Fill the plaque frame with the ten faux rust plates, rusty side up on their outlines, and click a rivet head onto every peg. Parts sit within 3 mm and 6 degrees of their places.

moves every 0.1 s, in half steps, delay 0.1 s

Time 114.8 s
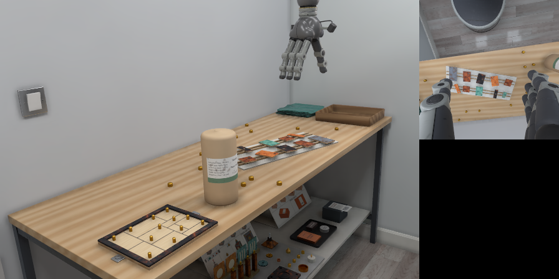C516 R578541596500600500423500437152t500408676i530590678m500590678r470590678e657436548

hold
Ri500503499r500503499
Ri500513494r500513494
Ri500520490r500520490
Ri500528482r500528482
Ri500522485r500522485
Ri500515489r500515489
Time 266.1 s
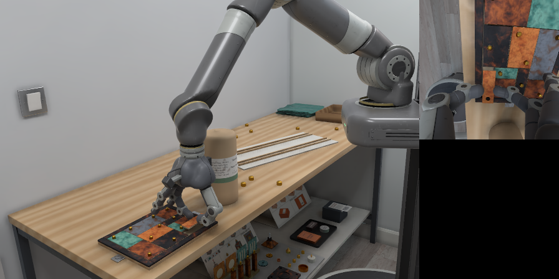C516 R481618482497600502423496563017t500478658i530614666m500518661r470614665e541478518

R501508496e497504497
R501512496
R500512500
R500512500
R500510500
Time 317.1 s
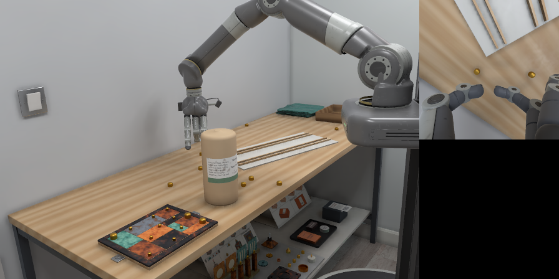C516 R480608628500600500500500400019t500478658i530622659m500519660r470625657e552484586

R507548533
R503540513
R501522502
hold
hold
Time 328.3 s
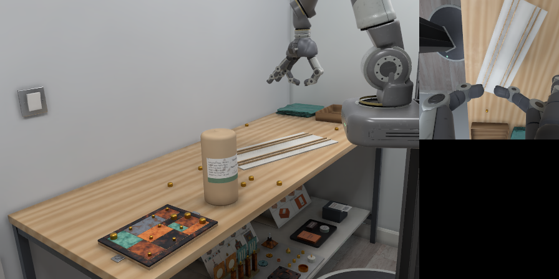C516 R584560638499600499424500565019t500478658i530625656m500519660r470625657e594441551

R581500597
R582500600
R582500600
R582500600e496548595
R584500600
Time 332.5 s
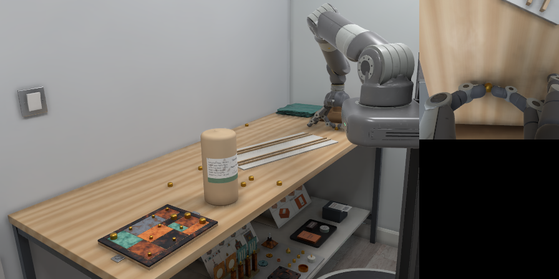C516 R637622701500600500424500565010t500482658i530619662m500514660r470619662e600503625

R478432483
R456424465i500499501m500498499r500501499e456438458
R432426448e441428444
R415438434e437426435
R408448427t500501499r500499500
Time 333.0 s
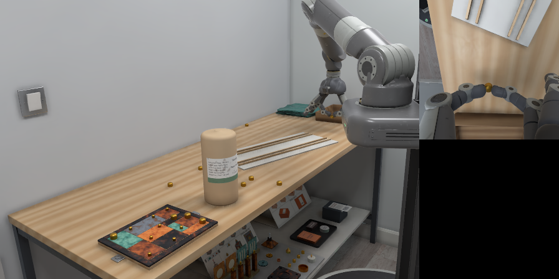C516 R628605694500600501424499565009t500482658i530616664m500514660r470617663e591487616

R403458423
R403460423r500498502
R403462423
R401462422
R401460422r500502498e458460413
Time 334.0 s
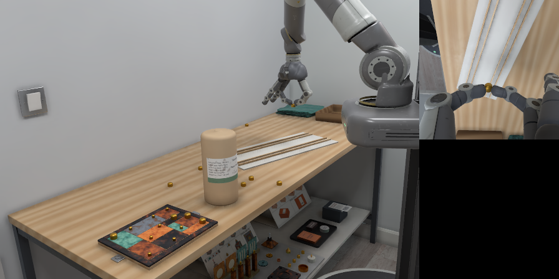C516 R575582653500600501424499565009t500482658i530616664m500514660r470615665e569458570

R403462423e494478424
R405462425
R403462425
R405462425
R405462424
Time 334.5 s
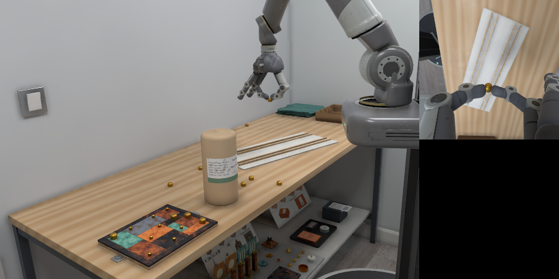C516 R548571632500600501424499565009t500482658i530616664m500514660r470615666e569451549

R403462423e501496446
R403464423
R404470421
R406474420
R408480414
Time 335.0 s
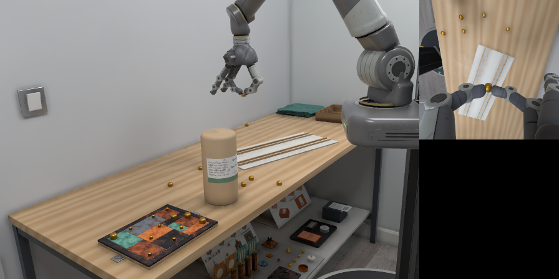C516 R521561610500600500424500565009t500482658i530616664m500514660r470615666e570450535

R409486410
R409492408e477518456
R414498407e472522453
R417506404
R422516401
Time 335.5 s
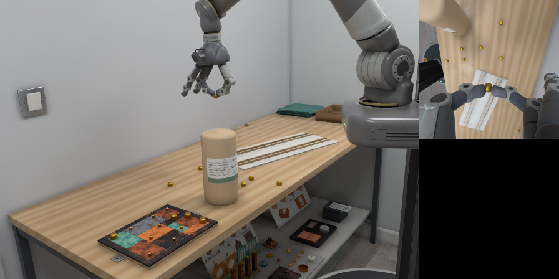C516 R496557585500600500424500565009t500482658i530616664m500514660r470615666e565454523

R424526400
R431534400
R437542397
R443550399e472542451
R448558398
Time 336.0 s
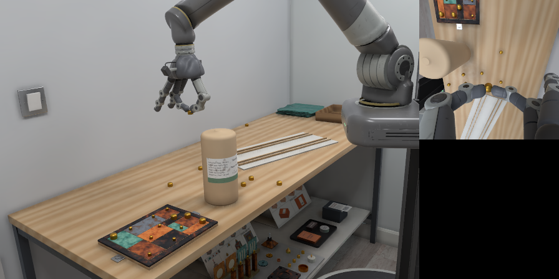C516 R476565557501600500424501565009t500482658i530616664m500514660r470615666e557463511

R455566400
R461570402
R463572402
R463574402
R462574404e478562452
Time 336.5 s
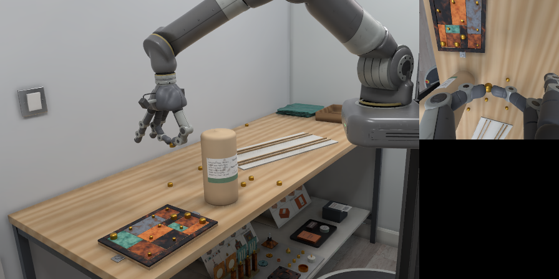C516 R464583529501600500424501565009t500482658i530616664m500514660r470615666e549476499

R464574407
R468572414
R471570425
R477570442
R483566458
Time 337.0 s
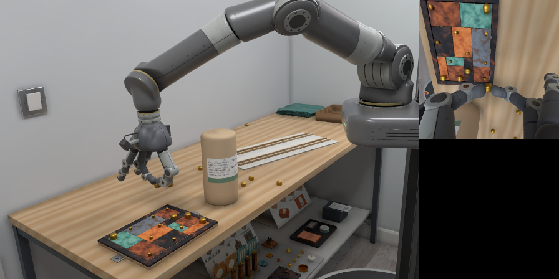C516 R454604504501600500424501565009t500482658i530616664m500514660r470615666e543494488

R490554476
R496538493
R498520499
R499506502
hold
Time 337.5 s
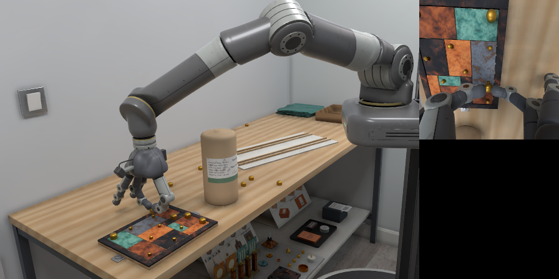C516 R452617498500600500424500565009t500482658i530616664m500514660r470614666e539504487

hold
R500502500m500496498r500505496
R500506500t500504498i500499501m500493496r500504497
R500510500t500506497i500495503m500490494r500500499
R500510500i500493505r500496503
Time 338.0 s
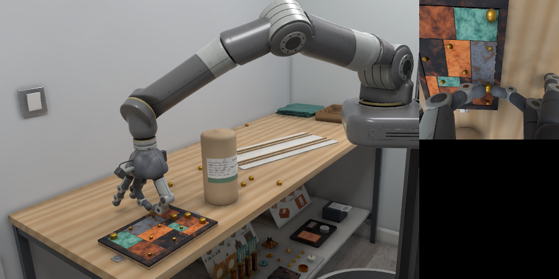C516 R452618498500600500424500565009t500482658i530616665m500514660r470617664e539504487

R502510501i500493505r500494504
R502512501i500492505m500490495r500492505
R499516502r500492505
R499518502r500492505
R502524501i500496502r500492505
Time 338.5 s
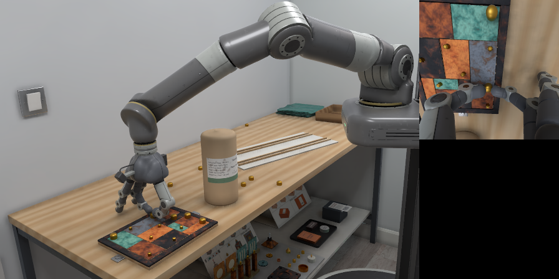C516 R452620498500600499424500565009t500481658i530605672m500514660r470608670e539505487

R502526501t500507497i500495502
hold
R502524501i500495502
Ri500495502
hold
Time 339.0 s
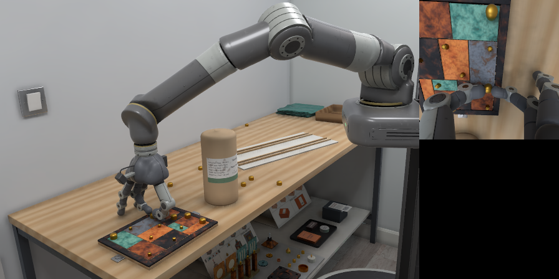C516 R452621498499600499424500565010t500481657i530598675m500514658r470600675e538506487

R502522501t500505499i500498501m500492498
R502516501t500502500i500501499m500497500
R502508501t500499500i500503499m500501500
R502500501t500498500m500502500e504504493
R501494502t500496500m500503500e504500495
R500492500
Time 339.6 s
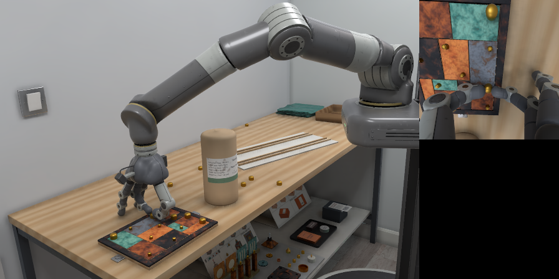C516 R452621498500600499424500565011t500481656i530598675m500515658r470600675e539506486

Ri500507496m500503501r500507496
R500498500t500499501i500516490m500503502r500514491
Ri500518489m500503502r500514491
Ri500518488m500503501r500513491
R500488500i500511492r500513490
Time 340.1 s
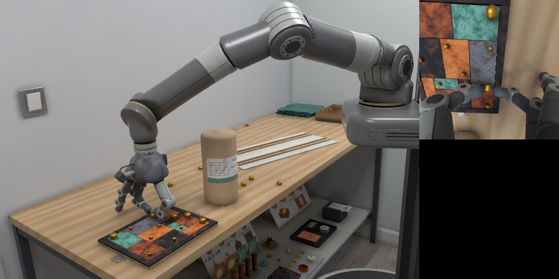C516 R452620498500600500424500565019t500477657i530611667m500519659r470611668e539506486

R499476502i500507494r500510492
R501460513i500504496
R505452528t500501500r500503497
R506454562t500503500i500501500m500497499r500500499
R509466594t500500501i500501499m500500501r500501499
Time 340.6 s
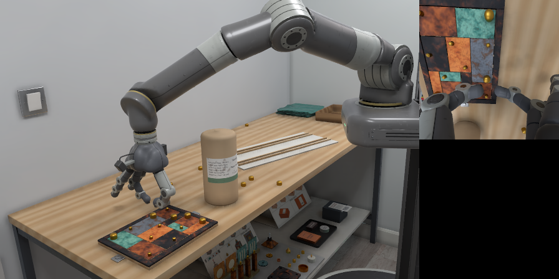C516 R452612501500600500424500565021t500477657i530624658m500521660r470624658e540500487

R509482615t500502499i500499501m500497499r500502498e488476542
R510492621t500499500i500501499m500500501r500505496
R510500621r500505496
R512502622
R511506617r500501499
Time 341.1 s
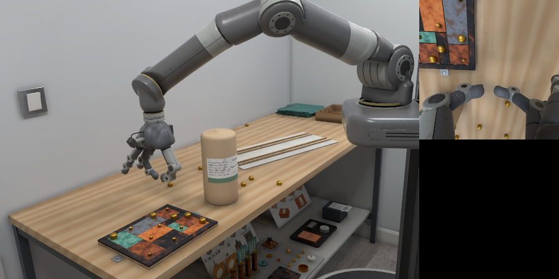C516 R455607534500600499424500565018t500478657i530624657m500520660r470624657e536492504

R509514608
R507530585r500501499e478520540
R506542562
R503544532
R501536513r500502498
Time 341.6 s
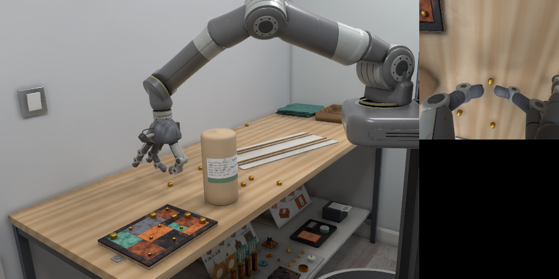C516 R457613557500600499424501565019t500478658i530625657m500520660r470623658e531496514

R501520502
R500506500
hold
hold
R501508498502500501500
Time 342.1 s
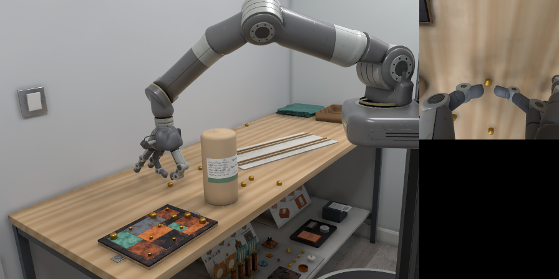C516 R457618559500600500424500565019t500478658i530625657m500520660r470623659e530498515

R501518498
R501522498
R500520500t500504501m500495500r500502498
R500512500t500505501
R500506500t500505500m500495500
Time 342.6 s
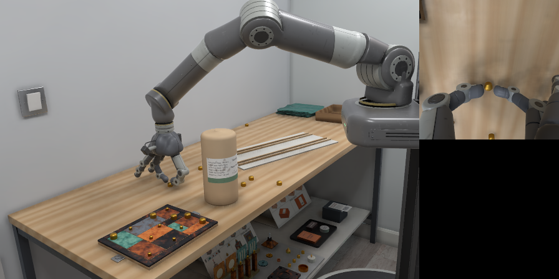C516 R457623558500600500424500565016t500479658i530625657m500518660r470622659e529501515

Rt500504500m500495500
R500502500t500501500m500498500
Rt500500499i500498502m500498499r500501499
Ri500495504m500498498r500499500
R500500500i500494505
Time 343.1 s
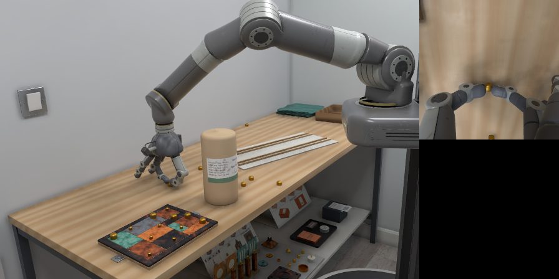C516 R457623558500600500424499565009t500482658i530624657m500514661r470621660e529501515

R500488500i500494505r500500499
R499474498500502500500
R499452489500508500500t500502499i500497503r500503497
R497438474500516500500
R491434443500532500500
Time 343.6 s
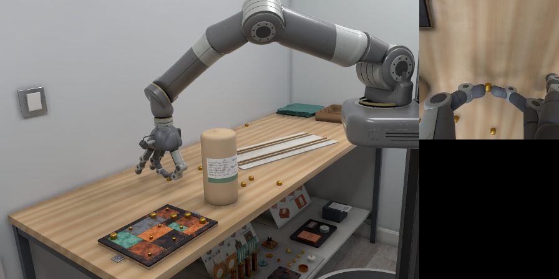C516 R457616557499600500427499568010t500481658i530618663m500514660r470615666e530498514

R486440411500550500500e525492432
R484456394501562498500i500501499e524510422
R484474387501566498500
R482484387500568500500
R483486383500568500500i500499501
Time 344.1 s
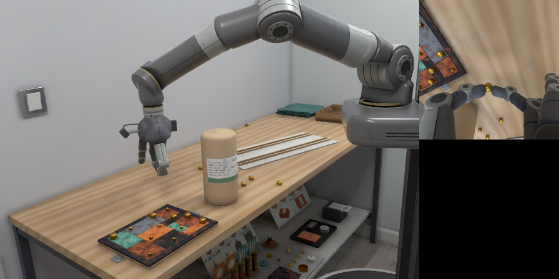C516 R453603531500600501471499596010t500481658i530617663m500514660r470614666e537497497

R492488381500566500500
R502492382499564502500e532528432
R524502384498560501500i500501499m500498500e546522426
R549512391498552499500i500503498
R569522409500538500500
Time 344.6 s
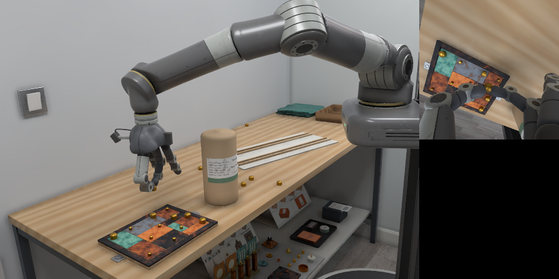C516 R455602498500600500531500595009t500481658i530617664m500514660r470614666e545504478

R576532428500526500500
R567544446500518500500
R550550462500512500500
R529548479e517526476
R513538491501502498500
